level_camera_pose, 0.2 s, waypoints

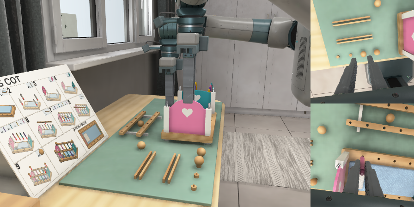R 51 246 975, 0 100 0, 25 0 97, 12. L 89 167 730, 0 100 0, 25 0 97, 26. Base. Camera 374, 0 24 97, 100 0 0
R513562494500600500525500597012 L522542432500600500525500597026 B500500500

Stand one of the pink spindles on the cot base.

R513563494500600500525500597000
